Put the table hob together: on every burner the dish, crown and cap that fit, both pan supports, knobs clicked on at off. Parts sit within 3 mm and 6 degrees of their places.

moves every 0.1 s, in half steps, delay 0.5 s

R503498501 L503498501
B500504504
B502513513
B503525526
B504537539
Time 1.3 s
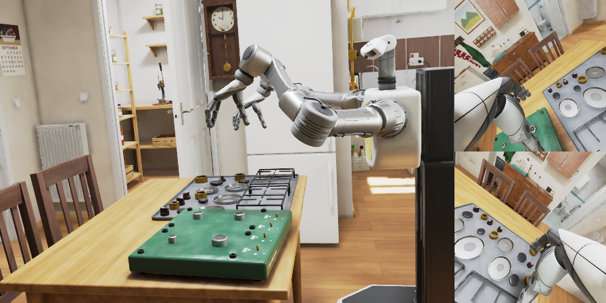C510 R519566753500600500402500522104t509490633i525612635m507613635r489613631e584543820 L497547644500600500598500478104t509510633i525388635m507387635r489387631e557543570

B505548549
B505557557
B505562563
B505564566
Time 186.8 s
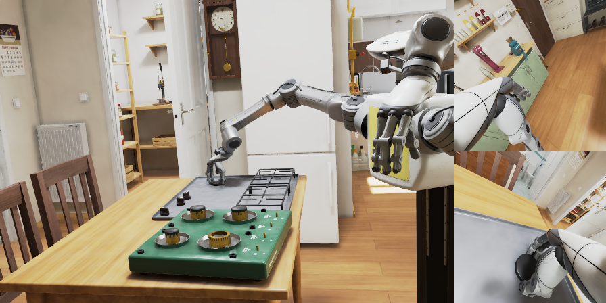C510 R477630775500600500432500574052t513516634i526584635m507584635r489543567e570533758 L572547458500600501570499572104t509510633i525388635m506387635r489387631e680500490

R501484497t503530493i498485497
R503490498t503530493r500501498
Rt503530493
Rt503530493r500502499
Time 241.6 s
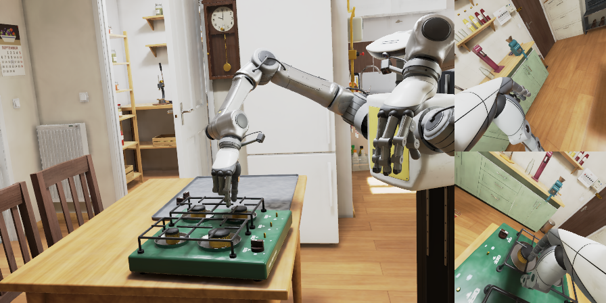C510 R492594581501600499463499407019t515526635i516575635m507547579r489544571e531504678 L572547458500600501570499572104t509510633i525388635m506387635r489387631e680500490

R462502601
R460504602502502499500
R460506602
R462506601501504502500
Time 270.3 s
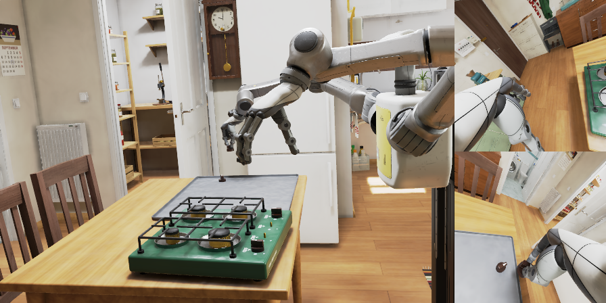C510 R496592790500600500436500576000t517541634i518562635m507549568r489547560e598521766 L517547495500600501591499542104t509510633i525388635m506387635r489387631e629500487

R508460403502548499500t507525489 L558498434500482500500e547490515
R507466394502554499500t507525489i504473487 L561498432500480500500e548506505
R506474393501556497500t507525489 L564500432500478500500e549522496
R507480394501556497500t507525489 L567500437500478500500e549530491
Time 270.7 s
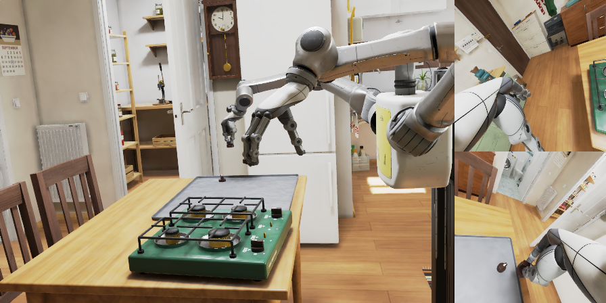C510 R496585785500600500442500582000t517541634i518562635m507549568r489547560e598518765 L521547490501600501588499547104t509510633i525388635m506387635r489387631e632498488

R509484393501554497500t507525489 L569498441499480498500e547532492
R509488393501554497500t507525489 L571498444499480498500e547530497
R510492395501556497500t507525489 L573498447499480498500e547534497
R508494396499556498500t507525489 L572498453499480498500e543540494
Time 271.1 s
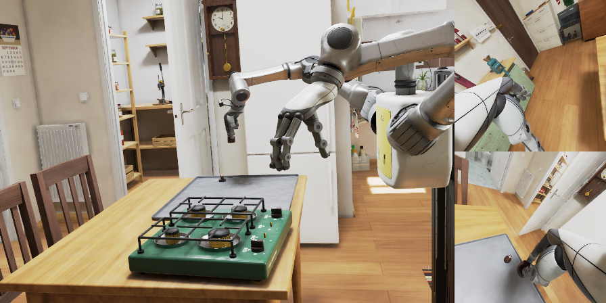C510 R498578766499600500475500597000t517541634i517562635m507549568r489547560e591511759 L533547476500600501581499559104t509510633i525388635m506387635r489387631e643496492

R509494393499556498500t507525489e438494426 L568498458499482498500e539534499
R509498393499556498500t507525489e441490419 L555498468499486498500e529526501
R509496393499556498500t507525489e447488418 L542496476499488498500e521518499
R509498398499554498500t507525489e450500427 L525498487e510516496
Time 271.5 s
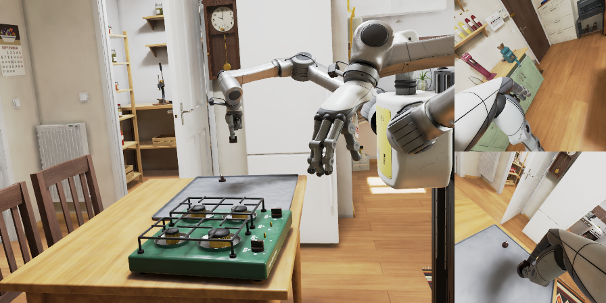C510 R500575743499600501514500599000t517541634i517562635m507549568r489547560e579506747 L548547464500600502571499570104t509510633i525388635m506387635r489387631e655502492

R509500398499554498500t507525489e455514439 L516496495499496498500e504514495
R509504398497556499500t507525489e457526446 L509496499
R508504396497556499500t507525489e462528450
R508504396497556499500t507525489e464528454
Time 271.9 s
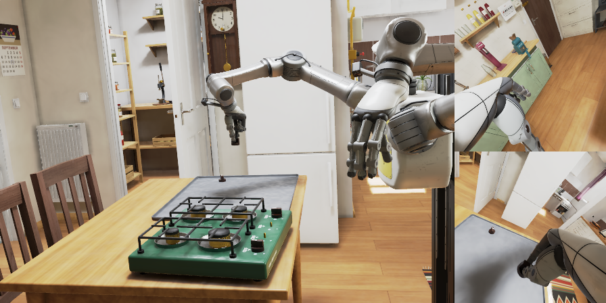C510 R502574721499600501553500585000t517541634i517562635m507549568r489547560e567505732 L561548456500600502563499578104t509510633i525388635m506387635r489387631e664510492

R510504395499554498500t506525489
R510506395497554499500t506525489
R510508395497556499500t506525489
R511508397497556499500t506525489
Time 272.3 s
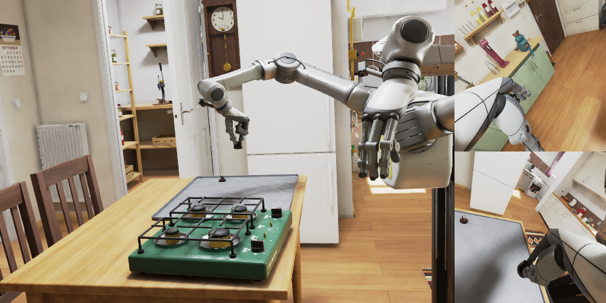C510 R504574696500600501585500553000t517541634i517562635m507549568r489547560e556507717 L563547454500600501560499580104t509510633i525388635m506387635r489387631e666513491

R511508397498556501500t506525489
R509508398498556501500t506525489e488510472
R511510397496556500500t506525489e490508476
R510512395496556500500t506525489e490512480
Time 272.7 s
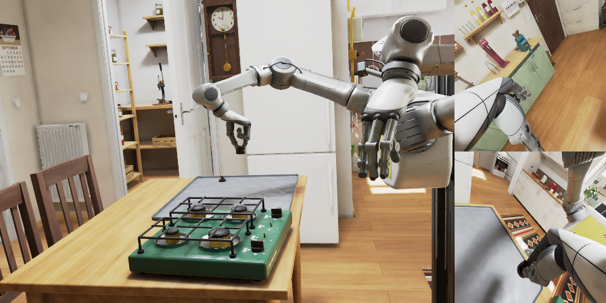C510 R506575674501600501599499516000t517541634i517562635m507549568r489547560e551512708 L563547454501600501560499580104t509510633i525388635m506387635r489387631e666512491

R509512398497556502500t506525489e492514486
R510514395497556502500t506525489
R510514395496556500500t506525489
R511514397496556500500t506525489
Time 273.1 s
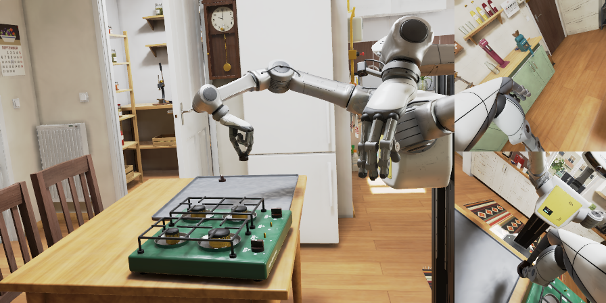C510 R508577651501600502597500475000t517541634i517562635m507549568r489547560e549514703 L563547454501600501560499580104t509510633i525388635m506387635r489387631e666512491

R511516397497556502500t506525489
R510518395497556502500t506525489
R510518395497556502500t506525489
R510522395497556502500t506525489
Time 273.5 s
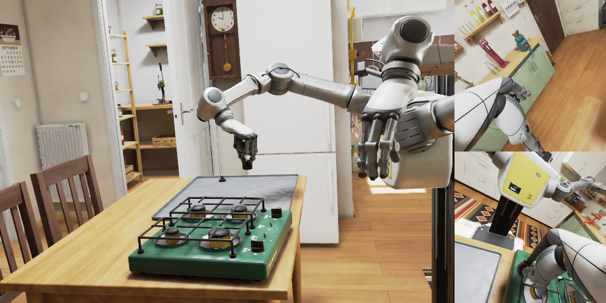C510 R510580632501600501582500443000t517541634i517562635m507549568r489547560e548515700 L563547454501600501560499580104t509510633i525388635m506387635r489387631e666512491

R509524398497556502500t506525489
R510528395497556502500t506525489
R511530397497556502500t506525489
R511536397497556502500t506525489
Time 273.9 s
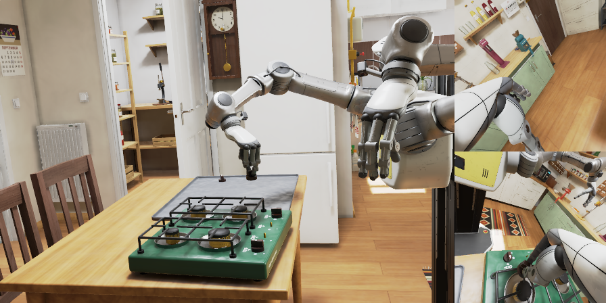C510 R512584610501600501553500415000t517541634i517562635m507549568r489547560e547514695 L563547454501600501560499580104t509510633i525388635m506387635r489387631e666512491

R511542399498554504500t506525489
R510548409498548504500t506525489
R509552424498542504500t506525490
R506552449498528504500t506525490
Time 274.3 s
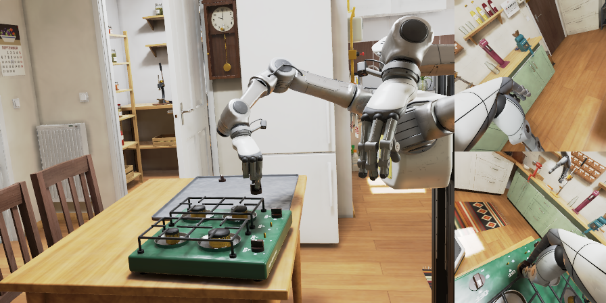C510 R514589588502600501516500401000t517541634i517562635m507549568r489547560e547512684 L563547454501600501560499580104t509510633i525388635m506387635r489387631e666512491

R504546472498516504500t506525489
R503532489t506525489
R503518498t506525489
Rt506525489
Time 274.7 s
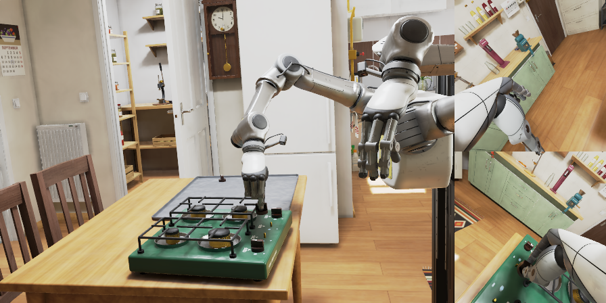C510 R516600566501600500476500403000t517541634i517562635m507549568r489547560e551509661 L563548454501600501560499580104t509510633i525388635m506387635r489387631e666512491

Rt506525489
Rt506525489
R501498502500502500500t506525490
Rt506525490
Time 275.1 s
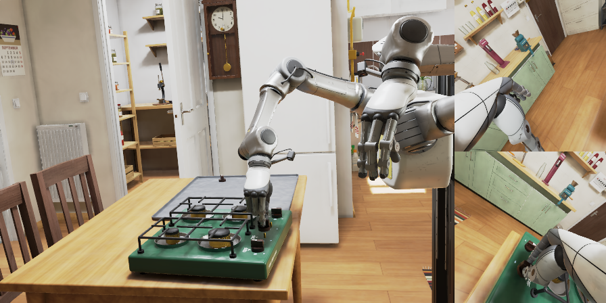C510 R516608562500600499469499405000t517541634i517562635m507549568r489547560e551512656 L563547454501600501560499580104t509510633i525388635m506387635r489387631e666512491

Rt506525489
Rt506525489
Rt506525489
R502498503t506525489
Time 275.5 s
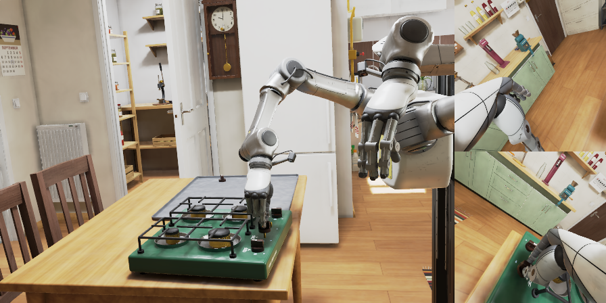C510 R516608562500600499469499405000t517541634i517562635m507549568r489547560e551513656 L563547454501600501560499580104t509510633i525388635m506387635r489387631e666512491

R503498505t506525489 L502496503
Rt506525490
Rt506525490
Rt506525490
Rt506525489
R502500503
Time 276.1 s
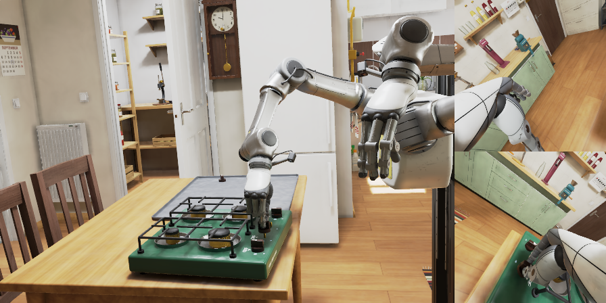C510 R516608562500600499468499405000t517541634i517562635m507549568r489547560e551512656 L563547454501600501560499580104t509510633i525388635m506387635r489387631e666512491

R501502502
R501504502t506525489
R501506502t506525490
R502508503t506525490
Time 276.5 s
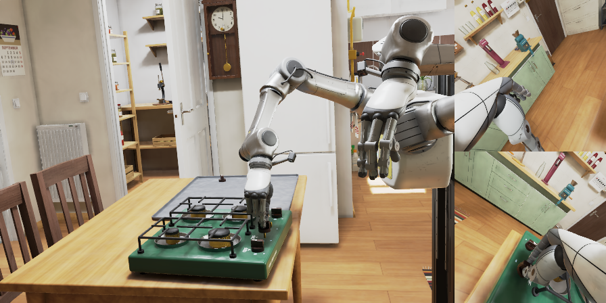C510 R516608562500600499468499405000t517540634i517562635m507549568r489547560e551512656 L563547454501600501560499580104t509510633i525388635m506387635r489387631e666512491

R502510503t506525489
R503510501
R503510501
R501510502t506525489
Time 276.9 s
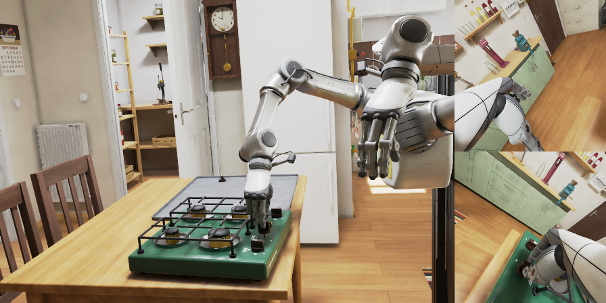C510 R516609562500600499468499405000t517541634i517562635m507549568r489547560e551513656 L563547454501600501560499580104t509510633i525388635m506387635r489387631e666512491

R502510503t506525490
R503506501t506525490
R501504502t506525489
R501504502
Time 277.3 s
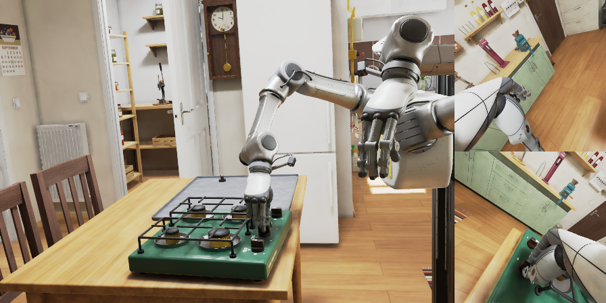C510 R516612562500600499468499405000t517541634i517562635m507549568r489547560e550515655 L563547454501600501560499580104t509510633i525388635m506387635r489387631e666512491

hold
hold
hold
R501506502
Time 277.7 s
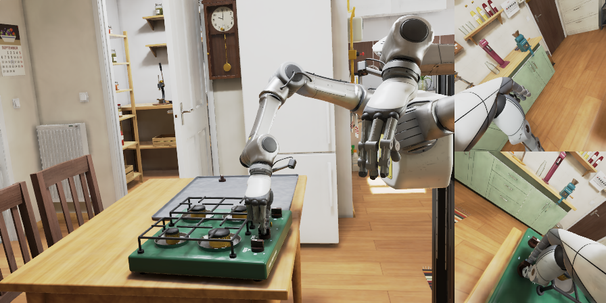C510 R516613562500600499468499405000t517540634i517562635m507549568r489547560e550516655 L563547454500600501560499580104t509510633i525388635m506387635r489387631e666512491

R501508502
R502514503
R502516503
Rt506525490
R501510502t503526489i505474488
R501502502t503526488
R501496502t503526488
R501488502t503526489
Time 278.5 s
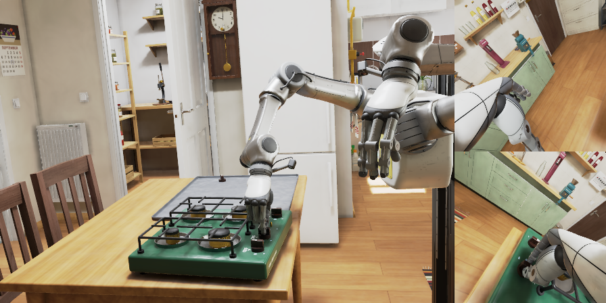C510 R516613562500600499468499405000t517540634i517562635m507549568r489547560e549517655 L564547454500600501560499580104t509510633i525388635m506387635r489387631e666512491

R502486503t503527489
Rt503527489
Rt503526489
Rt503526489
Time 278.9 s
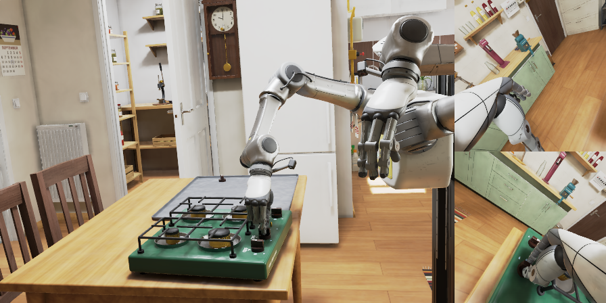C510 R516613562500600499468499405000t517540634i517562635m507549568r489547560e550516655 L563547454501600501560499580104t509510633i525388635m506387635r489387631e666512491

Rt503525489i505475488
R501490502t501512496i502487496
R501492502t500499500i501500500
R501494502i500501500
hold
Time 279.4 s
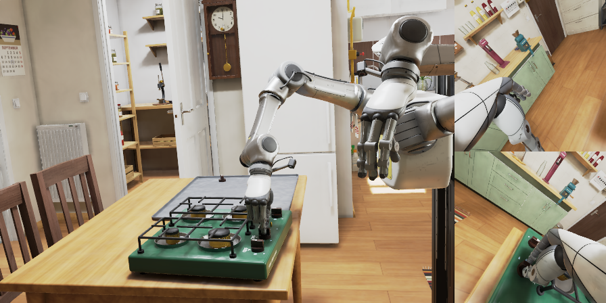C510 R516613562500600499468499405000t517540634i517562635m507549568r489547560e550515655 L563547454501600501560499580104t509510633i525388635m506387635r489387631e666512491

R502498503t500500499i499501500
Rt500499500
R502488503t499495500i499505500m500500501r500499501
R503476508t498491500i499510499m500498504r500498505
R501460525500502500500t498489500i499511499m500497506r500497507
R496450547500506500500i500506500m499500505r500498507
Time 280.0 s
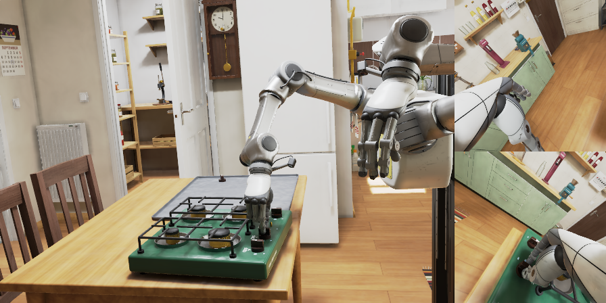C510 R516612562500600499468499405002t516538634i517564636m507549568r489547560e550515655 L563547454501600501560499580104t509510633i525388635m506387635r489387631e666512491

R493448575500512500500m500500504r500499506
R489450601502516499500t500499500
R488456618502516499500m500500502
R487464623502516499500m500500502r500500501
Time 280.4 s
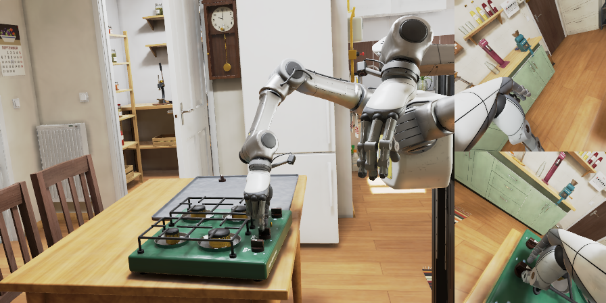C510 R516608564500600499468499405014t515530634i516574635m507547572r489545565e551511658 L563547454501600501560499580104t509510633i525388635m506387635r489387631e666512491

R486472626502518499500m500500502
R486478626502520499500m500500502
R487482628502518499500m500500502
R487484628502518499500m499500502
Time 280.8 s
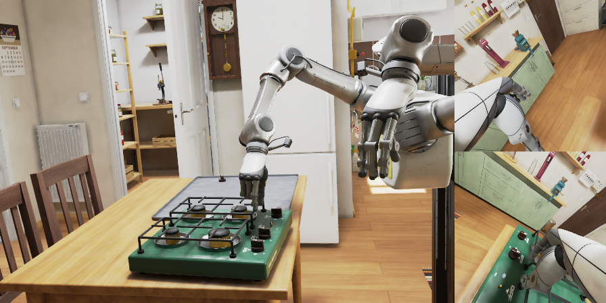C510 R513598584499600499458499409019t515526634i516576635m507547576r489544571e554499673 L563547454501600501560499580104t509510633i525388635m506387635r489387631e666512491

R486488629502518499500
R485490627502518499500
R485492627502520499500
R486492629502520499500
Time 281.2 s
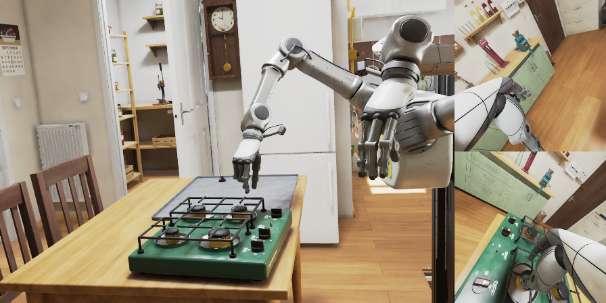C510 R510593606499600499447499415019t515526634i516576635m507547578r489544571e558493688 L563547454501600501560499580104t509510633i525388635m506387635r489387631e666512491

R486494629502518499500
R486498629502518499500
R486500629502520499500
R486500629502520499500e537512564
